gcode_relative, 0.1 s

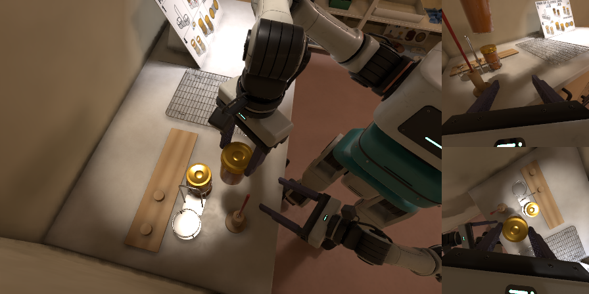R 479 -312 1178, 9 -1 -100, -11 -99 0, 72. L 401 -211 966, 11 -92 -38, -99 -12 0, 92. Base. Camera 671 -191 1621, -36 -32 -88, -71 70 4

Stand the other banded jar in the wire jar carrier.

T1 G91 G1 X15.7 Y-2.3 Z7.1 A0.1 B-0.7 C0.9 S63.0
